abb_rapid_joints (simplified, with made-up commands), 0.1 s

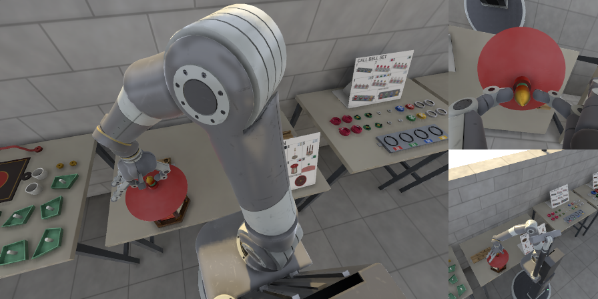R joints -28 15 15 120 -18 52 -60, 390 299 1047, 0 2 -100, -4 100 2, 35, tips 0 -30 157, 30 124 157, 0 28 160, -30 123 159. Torso joints 822. Base. Camera 9 133 1681, 55 -19 -81, -33 -95 0
MoveAbsJ [-27.8,14.8,15.4,120.4,-18.1,51.8,-60.3], v10, fine, tool0;
g_MoveTo 34.6;
Set_thumb [0.0,-30.1,157.5];
Set_index [30.3,124.4,157.1];
Set_middle [0.0,27.8,159.8];
Set_ring [-30.3,123.0,158.5];
Set_torso [821.6];
Set_base [0.0,0.0,0.0];

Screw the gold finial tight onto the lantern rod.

MoveAbsJ [-24.1,15.4,19.5,120.1,-19.6,52.4,-82.8], v200, fine, tool0;
Set_thumb [0.0,-29.9,157.5];
Set_index [30.3,124.8,157.5];
Set_middle [0.0,28.4,160.1];
Set_ring [-30.3,125.3,157.0];
Set_base [0.0,0.1,0.0];
